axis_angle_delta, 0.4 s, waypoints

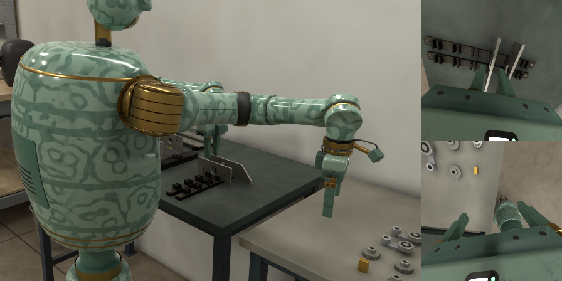R 392 -446 188, 0 0 -100, -86 -50 0, 110. L 493 142 102, 1 0 -100, 98 18 1, 28. Base. Camera -423 -1029 650, 58 75 -32, 80 -61 3

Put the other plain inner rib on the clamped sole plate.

right position: 0.0 0.0 0.0
left position: 0.2 -0.4 -5.2
base: 0.0 0.0 0.0
